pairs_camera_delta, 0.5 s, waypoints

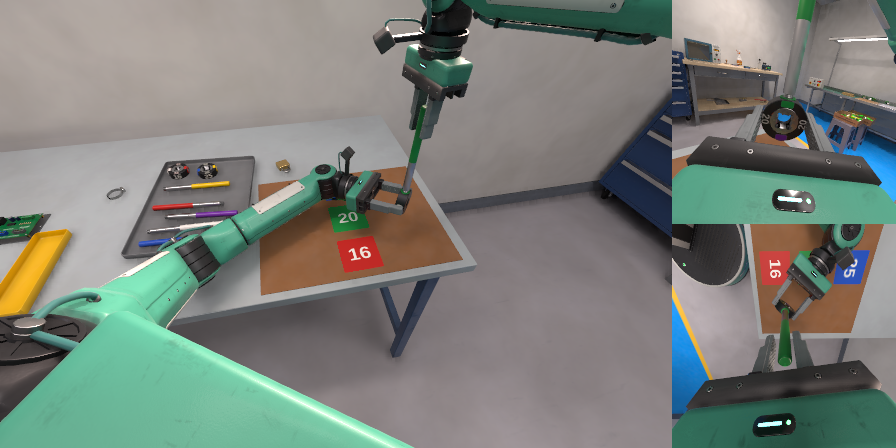R 156 -178 517, 0 68 74, -36 -69 63, 26. L 155 -55 658, 88 27 -39, -46 66 -59, 59. Camera 581, 0 -68 -74

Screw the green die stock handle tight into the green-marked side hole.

R: position x=+0 y=+0 z=+0 rotation rx=-0.1 ry=-43.8 rz=-47.7 | L: position x=+0 y=-1 z=-1 rotation rx=-0.1 ry=+0.2 rz=-0.2 grip=-10
